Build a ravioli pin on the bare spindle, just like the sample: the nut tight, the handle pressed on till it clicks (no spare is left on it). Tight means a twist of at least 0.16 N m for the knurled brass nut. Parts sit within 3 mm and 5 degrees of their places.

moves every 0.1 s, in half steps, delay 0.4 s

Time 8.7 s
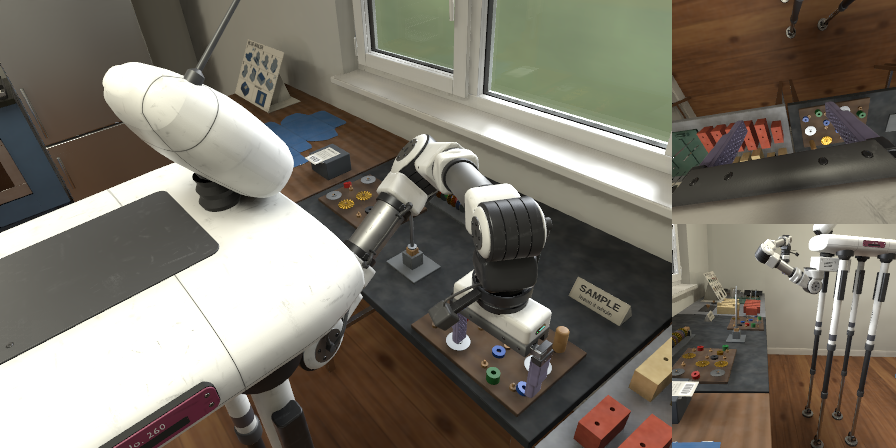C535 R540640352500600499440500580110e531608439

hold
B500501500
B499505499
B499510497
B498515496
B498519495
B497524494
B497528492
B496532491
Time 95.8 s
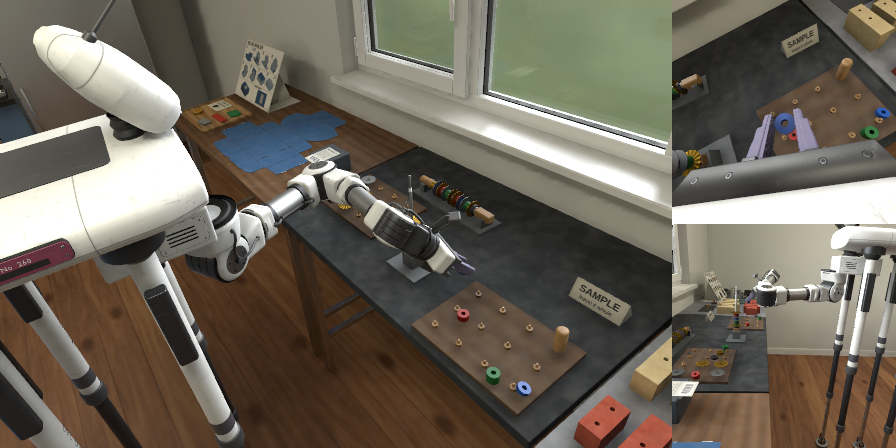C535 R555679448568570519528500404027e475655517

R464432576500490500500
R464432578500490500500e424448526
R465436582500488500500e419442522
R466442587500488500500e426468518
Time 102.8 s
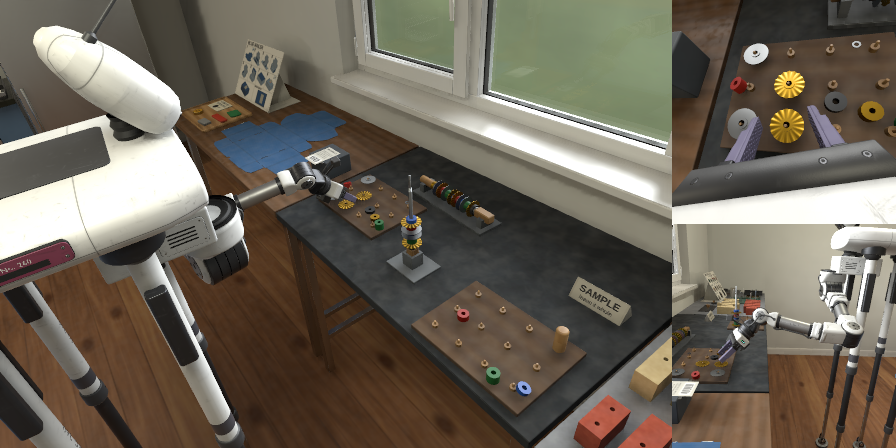C535 R489713582549571551572500431064e378681516

hold
hold
R500500500500500500485
hold
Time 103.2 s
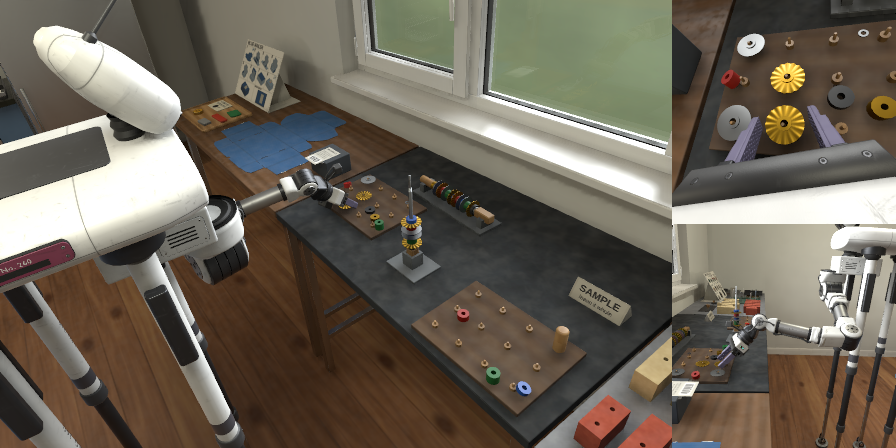C535 R490718582549571551572500431064e378685515

hold
hold
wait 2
R500496500
R500476500500500500496
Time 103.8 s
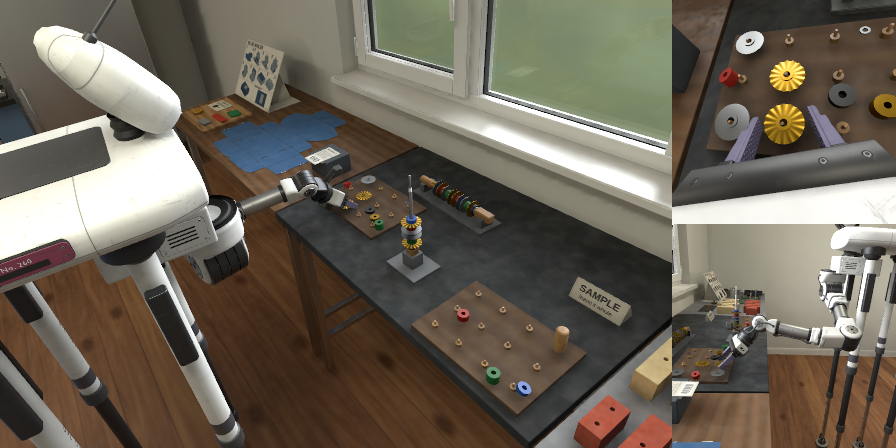C535 R490719582549571551572500431060e378685515

R500452498
R506428485500502500500
R513414468500504500500
R525414446500506500500e504452519
R532422431500508500500
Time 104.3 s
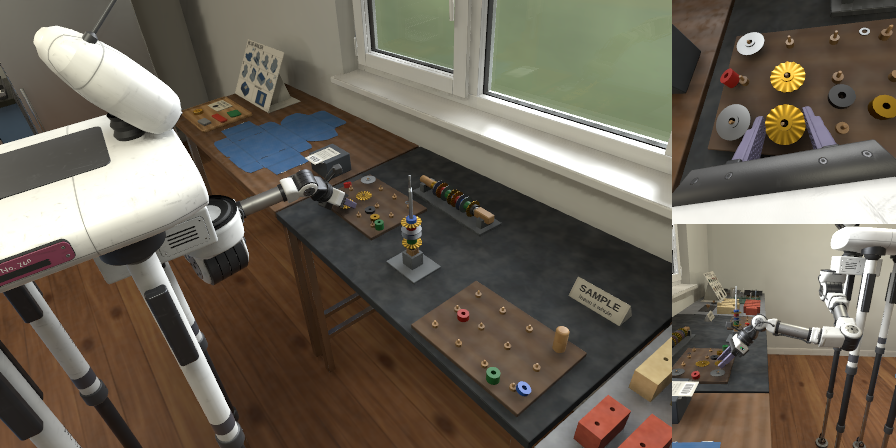C535 R490717582549571551572500431052e378684515

R534428424500510500500
R534430424500510500500
R534430422500510500500
R536430422500510500500
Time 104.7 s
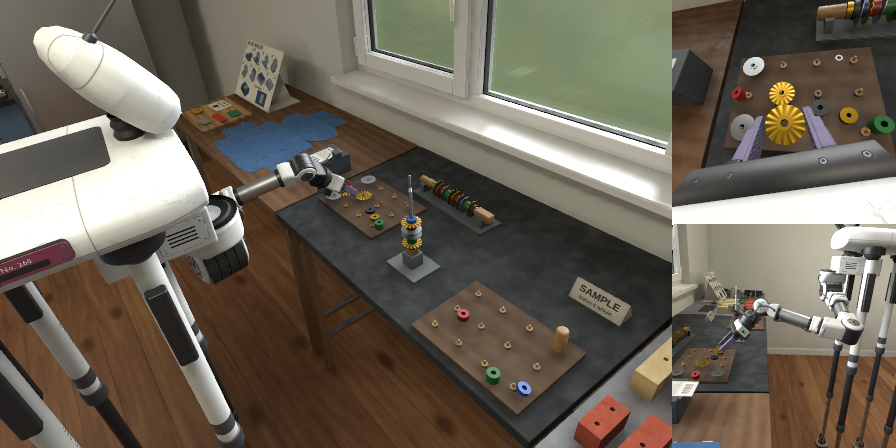C535 R492701576550571550570500429052e378676518

R534428424500510500500
R534428424500510500500
R534428422500510500500
R536430422498510500500
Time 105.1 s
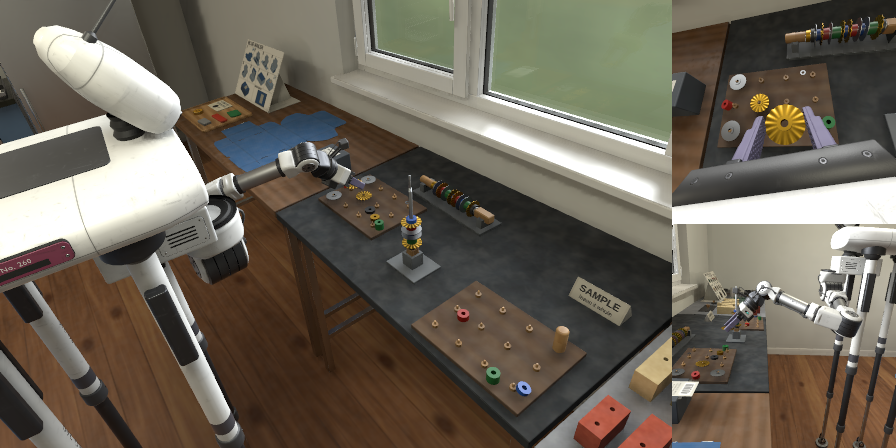C535 R500686559553571546565500424052e381668522

R536430422498510500500
R534430424500510500500
R534430424500510500500
R538432423500510500500
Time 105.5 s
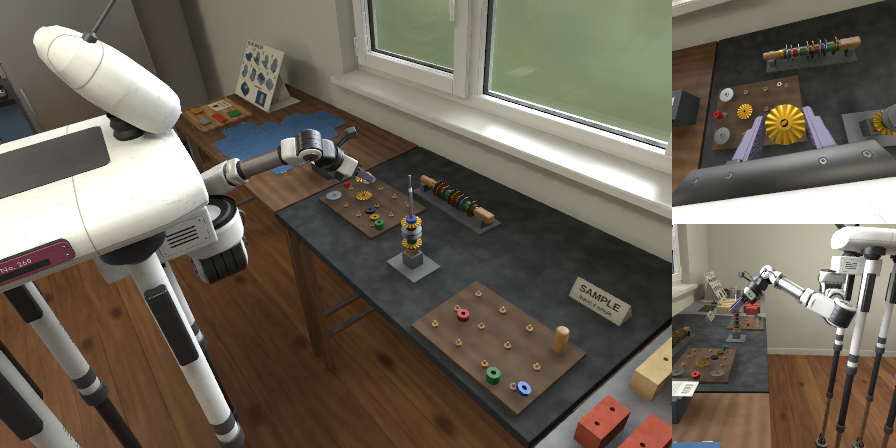C535 R507670543557571543560501420052e388659527

R547442421500510500500
R555456420500510500500
R567476425
R569496434500504500500
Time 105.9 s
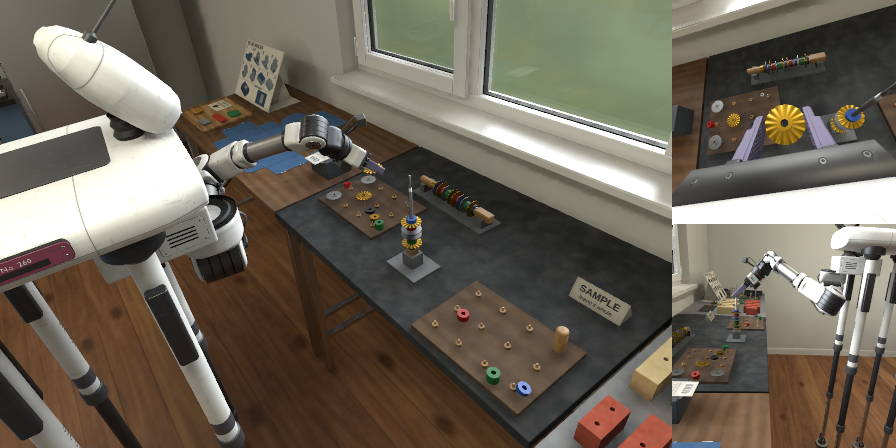C535 R514656526559571538554500416052e399647531

R557506449500504498500
R540506468500504498500
R520502484
hold
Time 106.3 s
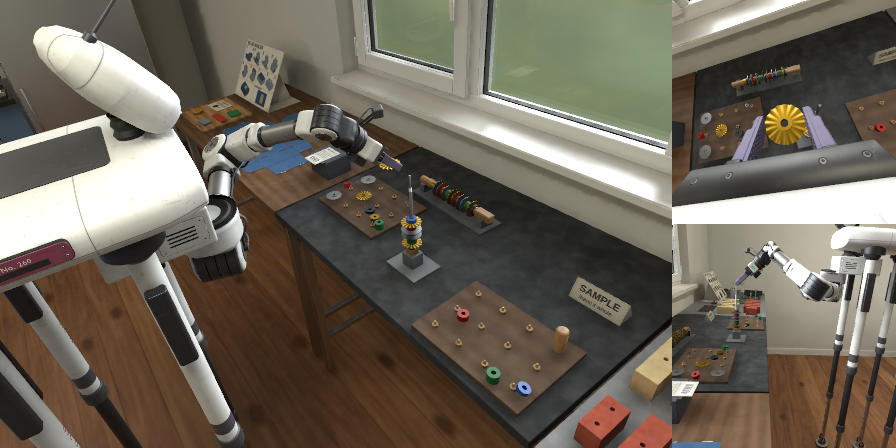C535 R525646510561571534549500413052e416636533

hold
hold
hold
R500514502
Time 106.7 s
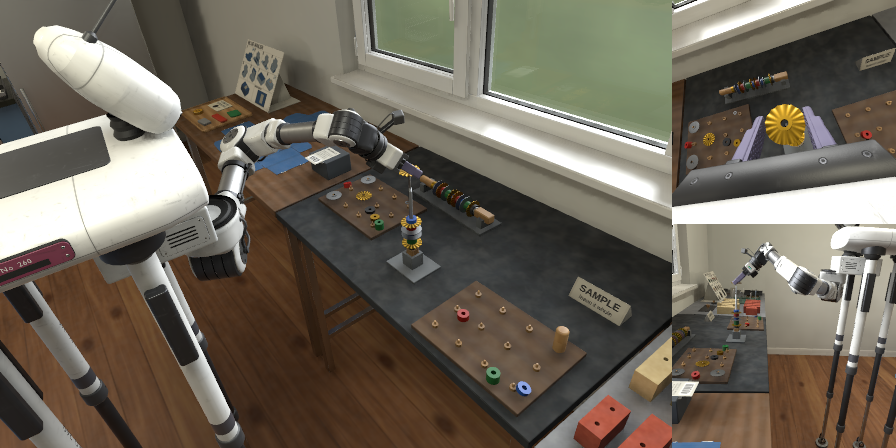C535 R534647502563571533547500412052e427633532

R500528502
R500540500
R500546500
R500556500
R500564500
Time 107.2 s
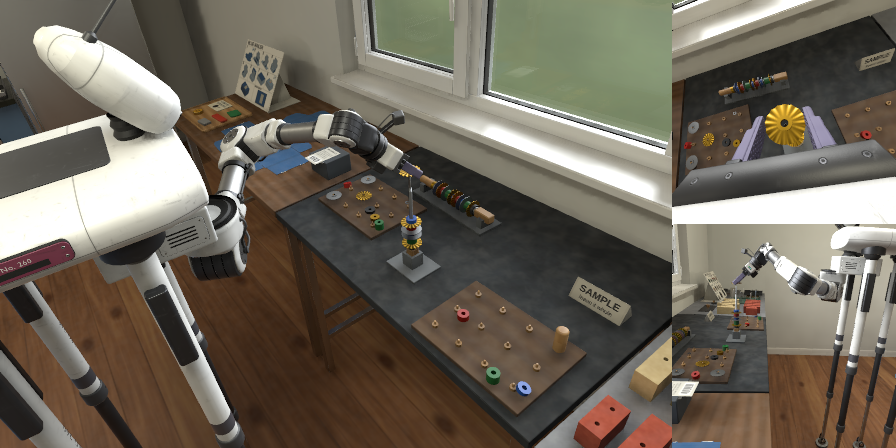C535 R534648502563571533547500412052e426633533

R500576500
R500586500
R500582500
R500568498
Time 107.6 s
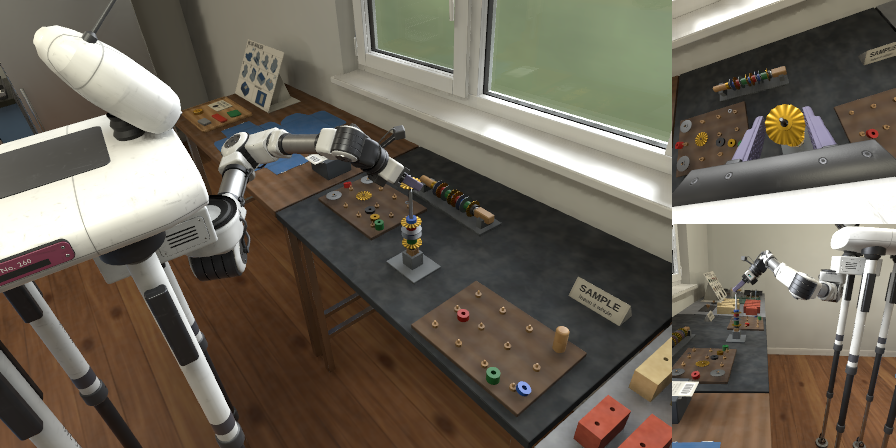C535 R534658502563571533547500412052e425638533

R500546498
R498530500
R498514500
hold
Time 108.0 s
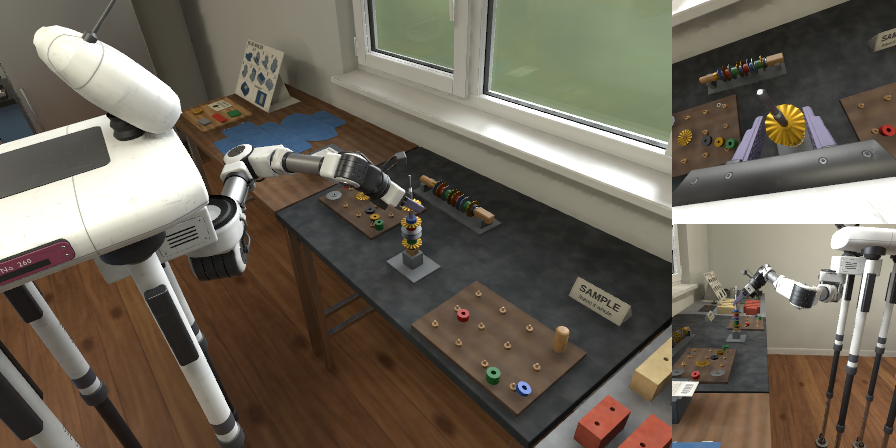C535 R534675502563571533547500412052e424647534

hold
R500500500500500500515
R500500500500500500510
hold
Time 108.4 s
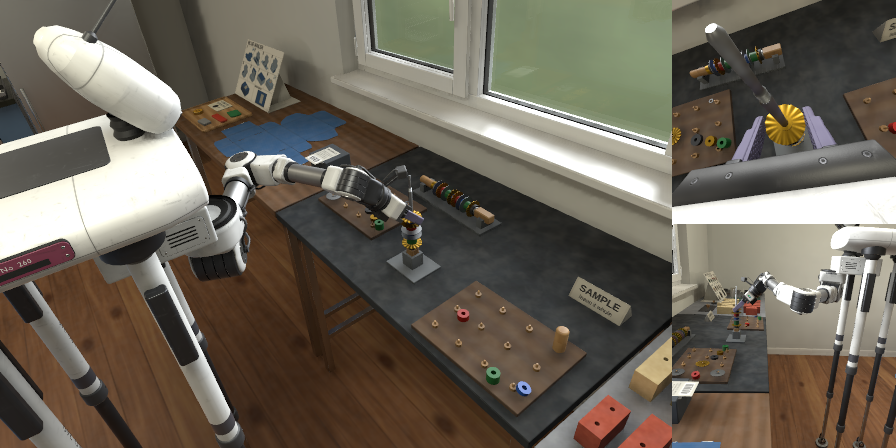C535 R534682502562571533547500412052e423651534

hold
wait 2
R491496494
R471486483e481488502
R459482466500502500476e482486500
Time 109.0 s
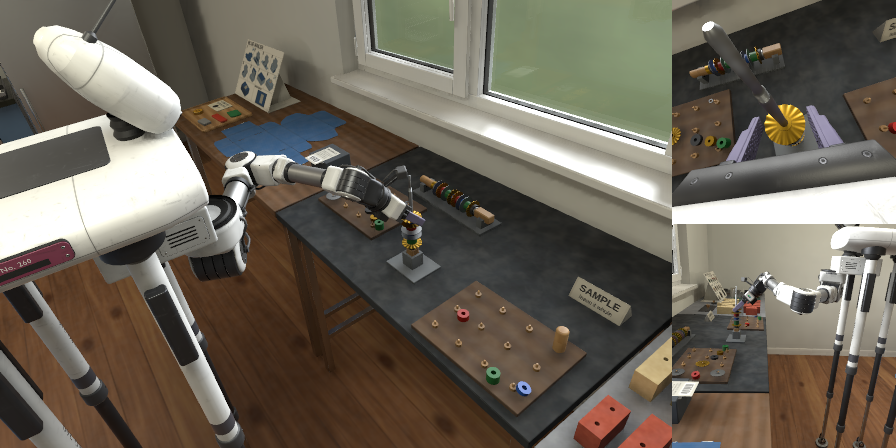C535 R534682502562571533547500412062e424651534

R460486442500506500500e496488501
R483500420500516500500e525494500
R513516409500526500500e549504499
R535528401500532500500e568510497
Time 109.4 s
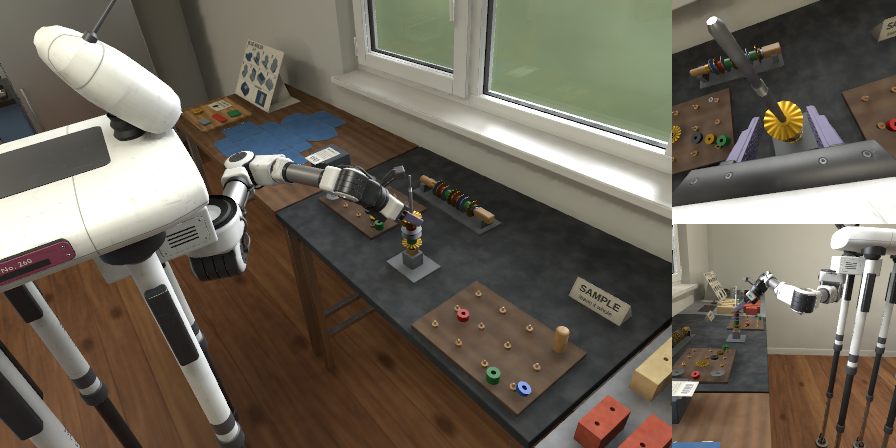C535 R532681500563571533547500412062e422650534

R543534395500534500500
R543534393500534500500
R543534393498532501500
R543534393498532500500
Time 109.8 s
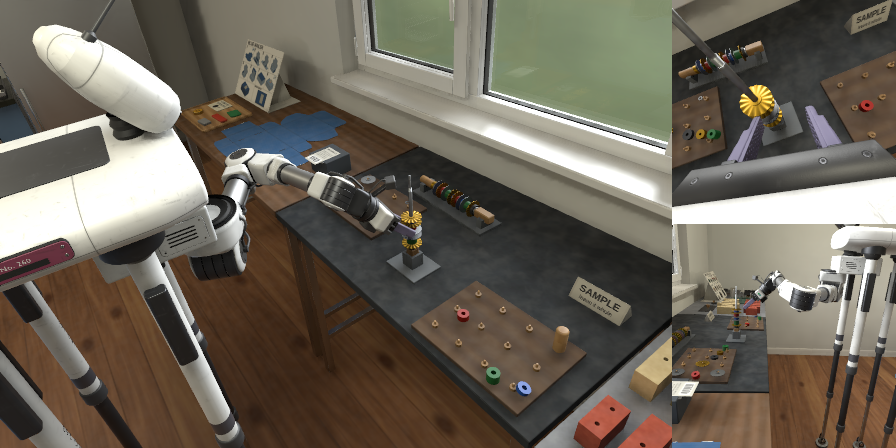C535 R528681485566570526537500407052e426649534

R543534393500534500500
R541532393500534500500e584514466
R541532393500532500500e582514464
R541534393498532500500e580516457
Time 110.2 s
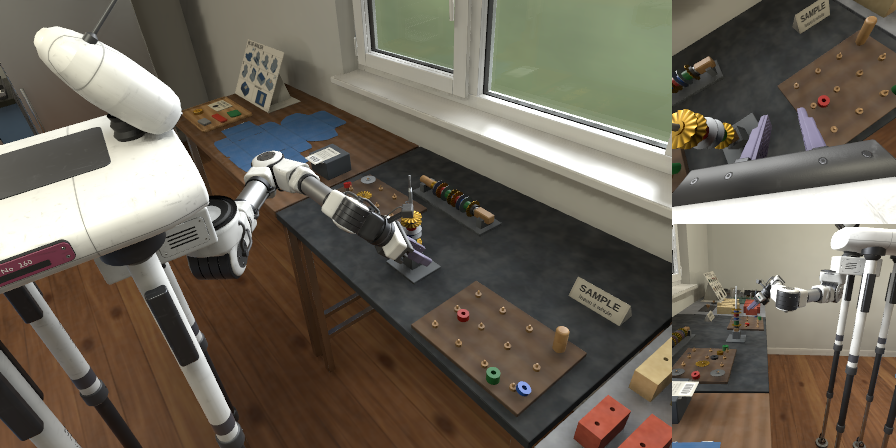C535 R537688463570571510514500401038e444653532

R541536393498534500500
R540532396500534500500
R537530402500534500500
R534530407498532500500
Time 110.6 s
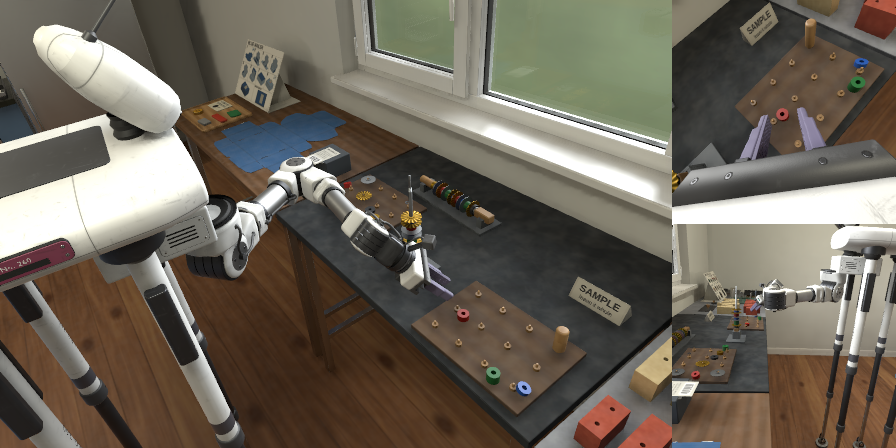C535 R546695440570571493490501400038e462656525

R532534415498526500500e552514452
R526534430500520500500e542512458
R520530447500514498500e530514470
R512520468499510498500
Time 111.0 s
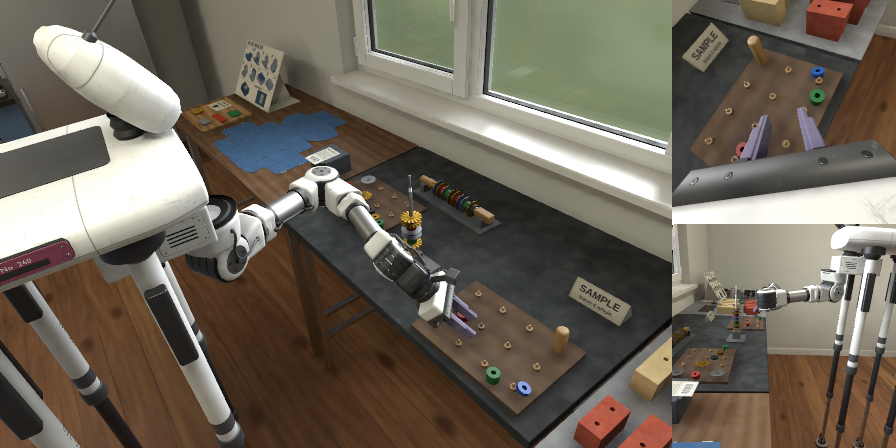C535 R554702418566571477466500406038e478660515

R505508487
R502500499
hold
hold
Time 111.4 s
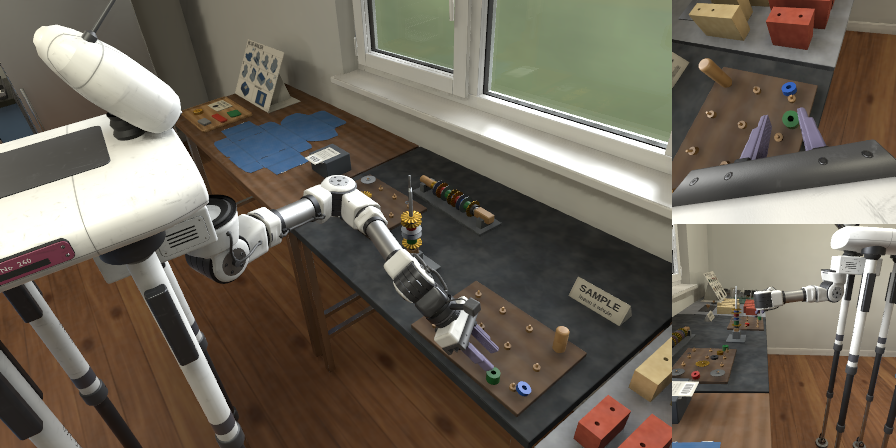C535 R560709403562571467452500412038e487663506

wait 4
R504512501
R506524499
R504532499
R502532499
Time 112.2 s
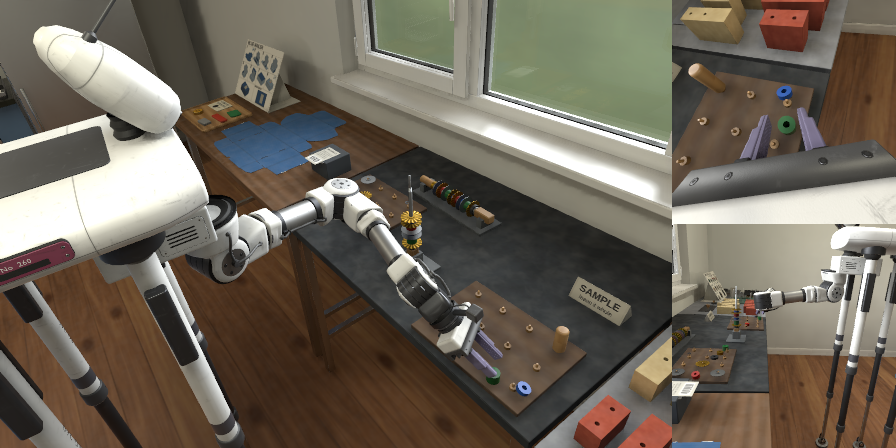C535 R560710401562570465450500413038e487664505

R500528500
R500524500
hold
R500504500
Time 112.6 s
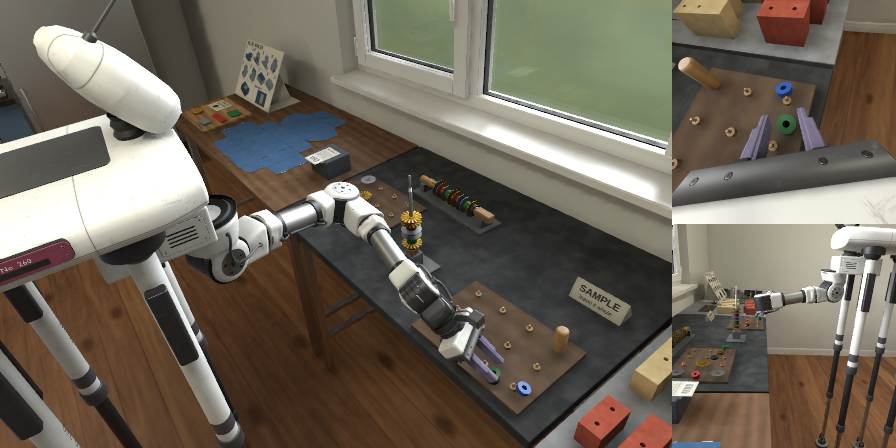C535 R561715401562570465450500413038e487666504

hold
R500500500500500500484
hold
hold
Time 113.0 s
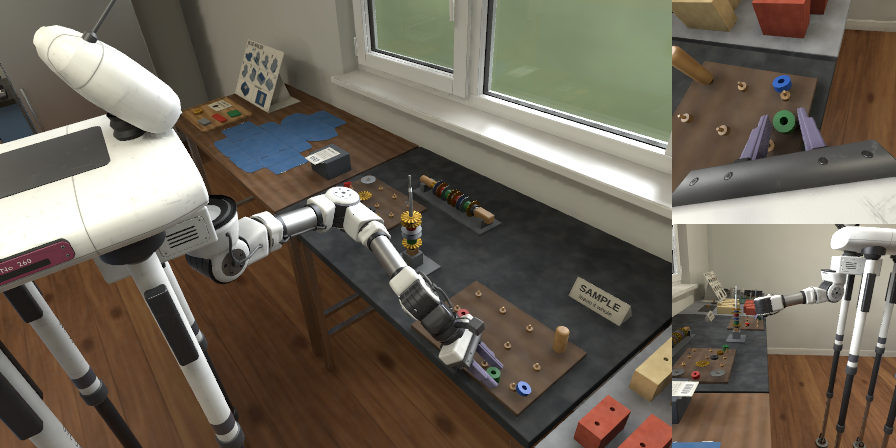C535 R561719401562570465450500413038e487670504

hold
hold
hold
R500488500500500500494
R500466500e506472501
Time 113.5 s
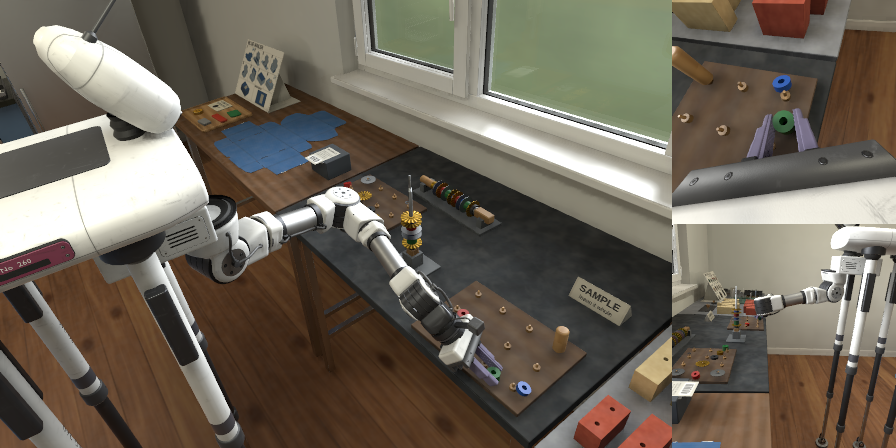C535 R561719401562570465450500413027e487670504

R498442510
R493424523501496502500
R488420544500490502500
R484428562500480500500
R480436578500474500500e460460542
R476436585500472500500
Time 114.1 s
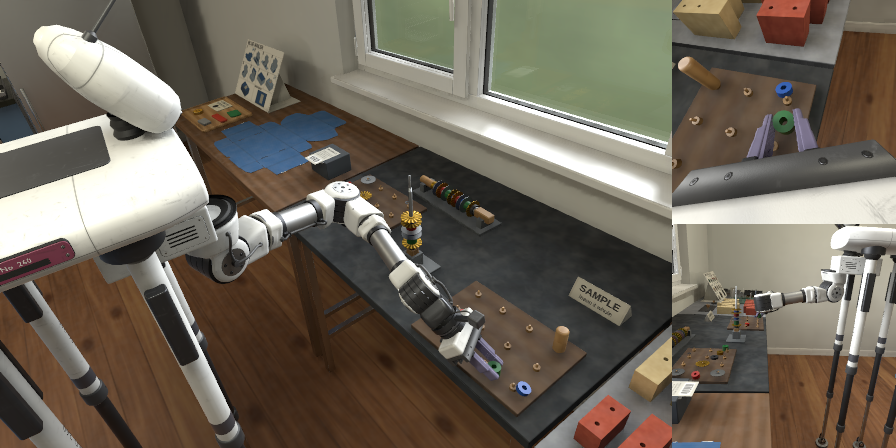C535 R561712402562570465450500413026e487665505

R475436589500472500500
R475436589502472500500
R475436589502472500500
R475436589500474500500
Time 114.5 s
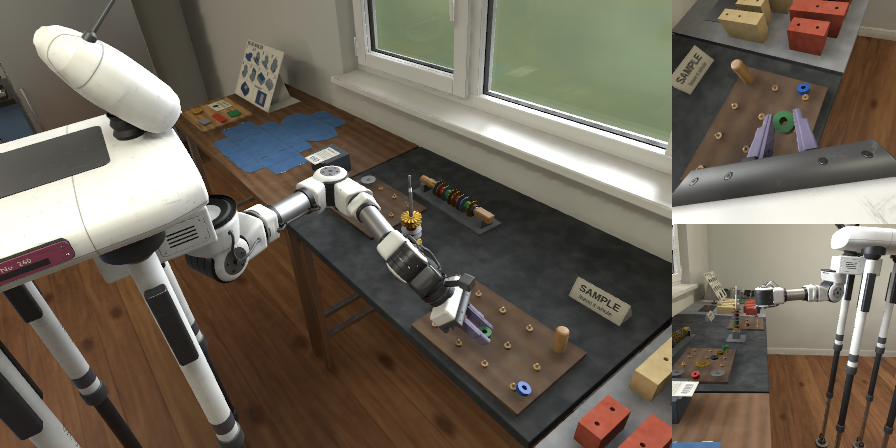C535 R558697414565571473462500408026e481656512

R475436589500474500500
R475434591500474500500
R473434588500472500500
R473436588500472500500e438458521
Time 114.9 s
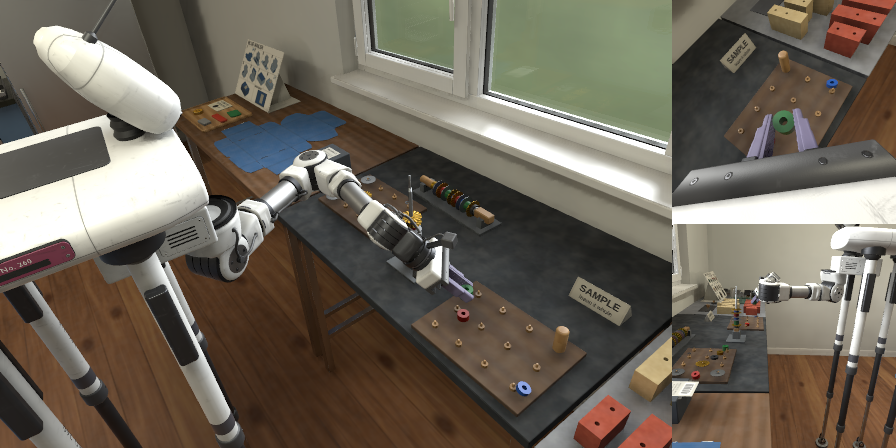C535 R553683432569571487481500402026e470648521

R475436589502474500500e439456517
R475434589502474500500e441466515
R473434588500472500500
R473436588500472500500
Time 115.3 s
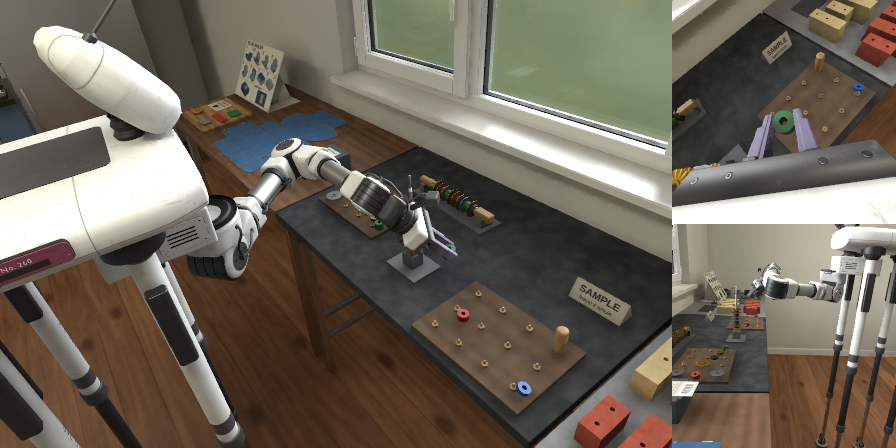C535 R547669451571570499500500400026e457642527

R474442586500472500500
R476452585500472500500
R478466585500474500500
R483480591502478500500
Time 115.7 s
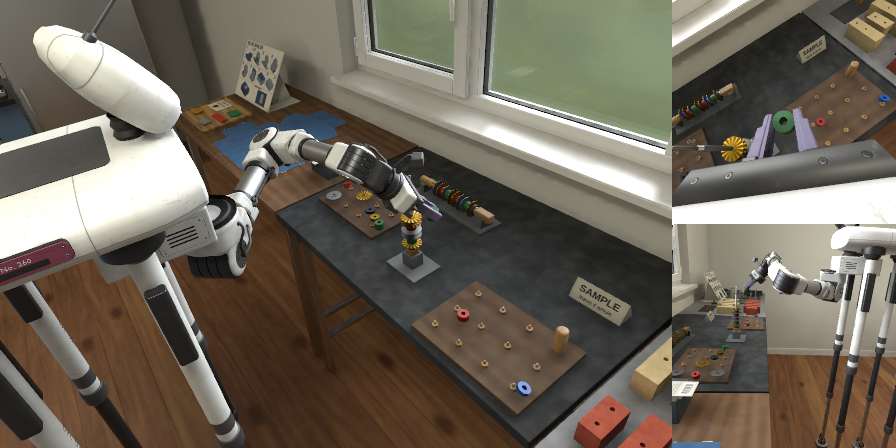C535 R542655470570570513519500402026e444634530

R485494583502484500500
R489502565500488500500
R495506540500492500500
hold
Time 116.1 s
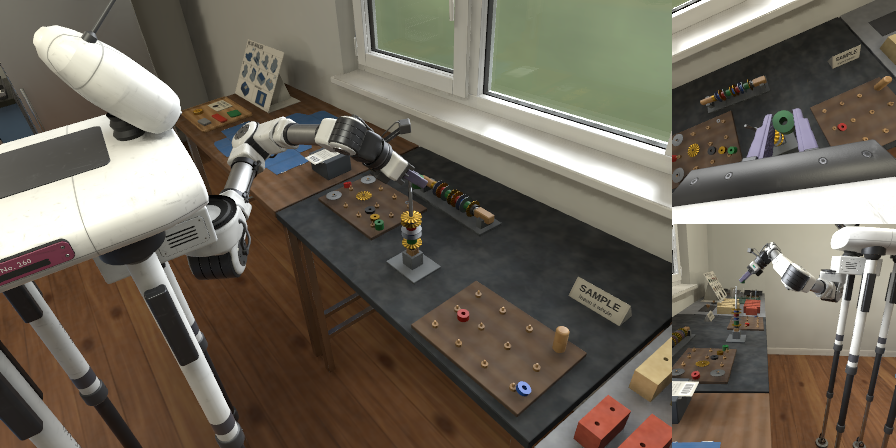C535 R537645488566571527538499407026e434630531

hold
hold
hold
R500500500
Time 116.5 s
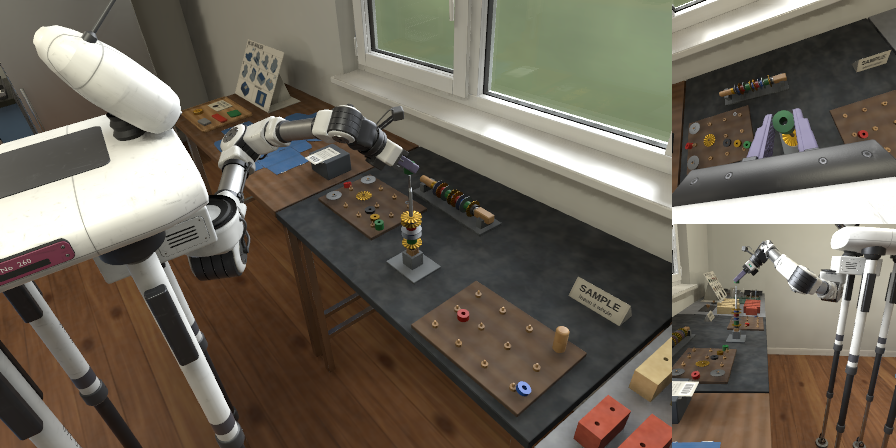C535 R534645502563571533546500411026e427632532

R500502500
R500512500
R500526500
R500538500
R500546500
R500552498
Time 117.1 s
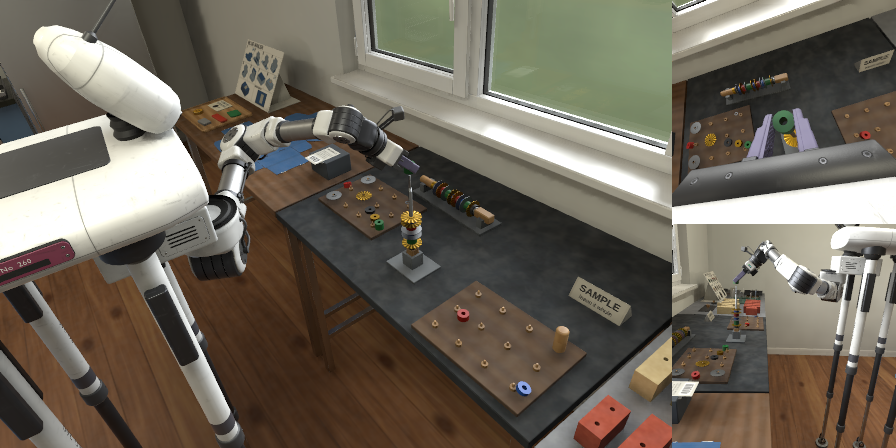C535 R534645502563571533547500412026e427632532

R500560500
R500574500
R498582500
R499576498
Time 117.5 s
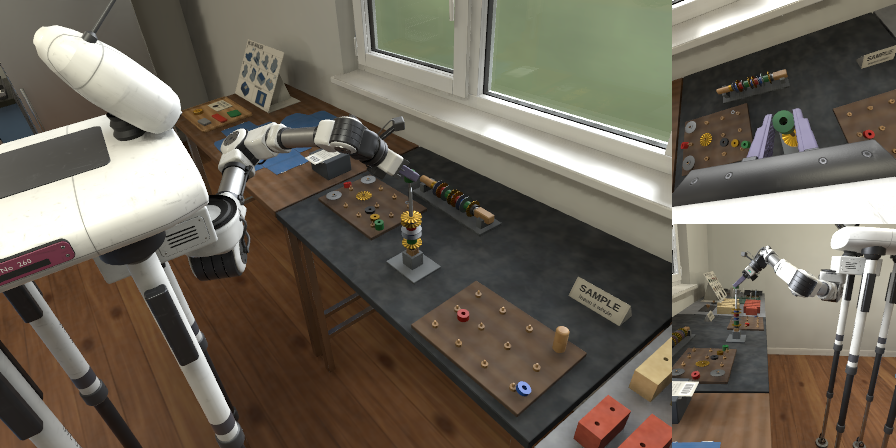C535 R534652502563571533547500412026e426635533

R500564500
R500546500
R500528500
R500512500
